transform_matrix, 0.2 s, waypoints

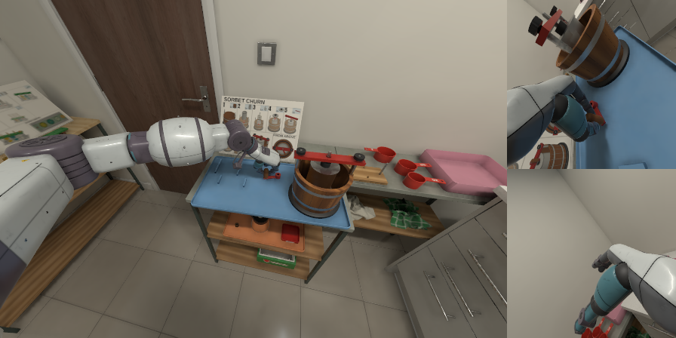R 459 -625 472, 94 29 -19, 34 -89 30, 119, tips 21 -14 152, 30 130 154, 6 130 155. L 769 51 65, 31 6 -95, -20 98 0, 6, tips 22 -39 152, 24 -76 154, 9 -54 80. Base. Head 10 43. Camera 222 14 585, 72 12 -68, 17 -99 0
right matrix: 0.080 0.341 0.937 0.459 0.347 -0.890 0.295 -0.625 0.934 0.302 -0.190 0.472; gripper: 0.119; thumb: 0.021 -0.014 0.152; index: 0.030 0.130 0.154; middle: 0.006 0.130 0.155
left matrix: -0.931 -0.198 0.308 0.769 -0.188 0.980 0.064 0.051 -0.314 0.001 -0.949 0.065; gripper: 0.006; thumb: 0.022 -0.039 0.152; index: 0.024 -0.076 0.154; middle: 0.009 -0.054 0.080
base: 0.000 0.000 0.000
head: 0.171 0.748

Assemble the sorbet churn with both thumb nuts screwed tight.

right matrix: 0.082 0.342 0.936 0.458 0.348 -0.890 0.294 -0.625 0.934 0.301 -0.192 0.473
left matrix: -0.896 -0.330 0.296 0.767 -0.313 0.944 0.105 0.045 -0.314 0.002 -0.949 0.104; gripper: 0.000; thumb: 0.023 -0.048 0.150; index: 0.026 -0.067 0.152; middle: 0.009 -0.055 0.080
base: 0.001 0.001 0.000
